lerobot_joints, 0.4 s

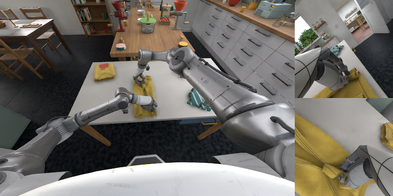R joints 86 13 -127 28 -24 61 100, 726 -16 828, -1 -38 -93, -6 93 -37, 0, tips 18 45 133, 25 61 135, 6 62 135, -12 57 131. L joints 35 33 -56 117 70 -47 -25, 465 -67 825, -1 -37 -93, 4 93 -37, 0, tips 18 -47 133, 26 -60 135, 6 -59 134, -11 -55 131. Torso joints 722. Base. Camera 131 -5 1412, 60 -5 -80, -9 -100 0
{"right_j1.pos": 86.4, "right_j2.pos": 12.7, "right_j3.pos": -126.8, "right_j4.pos": 28.3, "right_j5.pos": -24.5, "right_j6.pos": 60.8, "right_j7.pos": 100.5, "right_grip.pos": 0, "right_thumb_x.pos": 17.7, "right_thumb_y.pos": 45.0, "right_thumb_z.pos": 133.0, "right_index_x.pos": 24.9, "right_index_y.pos": 61.2, "right_index_z.pos": 134.9, "right_middle_x.pos": 6.3, "right_middle_y.pos": 61.9, "right_middle_z.pos": 134.7, "right_ring_x.pos": -11.8, "right_ring_y.pos": 57.1, "right_ring_z.pos": 131.4, "left_j1.pos": 34.9, "left_j2.pos": 33.3, "left_j3.pos": -56.3, "left_j4.pos": 117.3, "left_j5.pos": 70.0, "left_j6.pos": -46.8, "left_j7.pos": -25.5, "left_grip.pos": 0, "left_thumb_x.pos": 18.1, "left_thumb_y.pos": -46.9, "left_thumb_z.pos": 132.6, "left_index_x.pos": 25.6, "left_index_y.pos": -60.4, "left_index_z.pos": 135.0, "left_middle_x.pos": 5.8, "left_middle_y.pos": -58.8, "left_middle_z.pos": 134.4, "left_ring_x.pos": -11.0, "left_ring_y.pos": -55.0, "left_ring_z.pos": 131.1, "t1.pos": 721.6, "forward.pos": 0.0, "left.pos": 0.0, "turn_left.pos": 0.0}

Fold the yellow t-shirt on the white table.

{"right_j1.pos": 84.0, "right_j2.pos": 18.6, "right_j3.pos": -118.0, "right_j4.pos": 34.6, "right_j5.pos": -25.8, "right_j6.pos": 56.5, "right_j7.pos": 97.2, "right_grip.pos": 0, "right_thumb_x.pos": 18.7, "right_thumb_y.pos": 57.5, "right_thumb_z.pos": 127.9, "right_index_x.pos": 23.6, "right_index_y.pos": 53.2, "right_index_z.pos": 132.3, "right_middle_x.pos": 6.7, "right_middle_y.pos": 57.6, "right_middle_z.pos": 132.6, "right_ring_x.pos": -11.8, "right_ring_y.pos": 57.9, "right_ring_z.pos": 131.4, "left_j1.pos": 38.5, "left_j2.pos": 31.9, "left_j3.pos": -58.8, "left_j4.pos": 118.2, "left_j5.pos": 63.4, "left_j6.pos": -53.9, "left_j7.pos": -17.2, "left_grip.pos": 0, "left_thumb_x.pos": 18.6, "left_thumb_y.pos": -57.4, "left_thumb_z.pos": 128.1, "left_index_x.pos": 23.6, "left_index_y.pos": -50.8, "left_index_z.pos": 131.1, "left_middle_x.pos": 5.7, "left_middle_y.pos": -55.8, "left_middle_z.pos": 132.9, "left_ring_x.pos": -11.1, "left_ring_y.pos": -55.6, "left_ring_z.pos": 131.1, "t1.pos": 722.0, "forward.pos": -0.2, "left.pos": 0.0, "turn_left.pos": 0.0}
